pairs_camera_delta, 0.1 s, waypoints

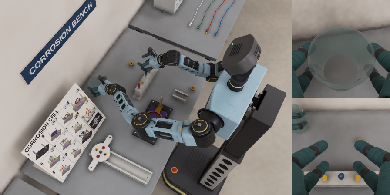R -16 -198 1593, -70 1 72, 45 -77 45, 38, tips 19 -27 131, 19 27 131, -19 27 131, -19 -27 131. L -293 -72 1662, -64 -17 75, 64 -66 40, 74, tips 19 45 131, 19 -45 131, -19 -45 131, -19 45 131. Base. Camera 2329, 3 -50 -87

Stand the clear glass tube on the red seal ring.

R: position x=+0 y=+0 z=+0 grip=-1 middle middle_x=+0 middle_y=+1 middle_z=+0 ring ring_x=+0 ring_y=+0 ring_z=+0 | L: position x=+16 y=-9 z=-27 rotation rx=-0.2 ry=-0.4 rz=+0.1 grip=-15 thumb thumb_x=+0 thumb_y=-26 thumb_z=-3 index index_x=+0 index_y=+40 index_z=-7 middle middle_x=+0 middle_y=+41 middle_z=-8 ring ring_x=+0 ring_y=-39 ring_z=-7 | base forward=+1 left=-1 turn_left=+0.0
